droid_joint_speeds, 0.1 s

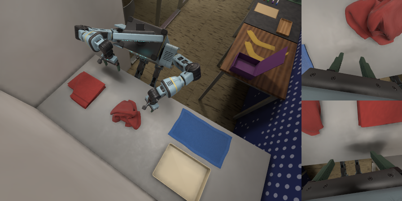R joints 154 34 -87 111 -60 99 -100, 416 -119 1016, 0 0 -100, 0 -100 0, 110. L joints -12 135 47 97 119 -73 7, 555 296 915, 7 -7 -99, -50 -87 3, 49. Torso joints 279. Base. Camera 929 448 1907, -40 -16 -90, -45 89 4

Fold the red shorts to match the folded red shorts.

[0.00, 0.00, 0.00, 0.00, 0.00, 0.00, 0.00, 0.00, -0.24, 0.06, 0.13, -0.14, 0.01, 0.15, -0.54, 0.55, 0.000, 0.000, 0.000, 0.00]
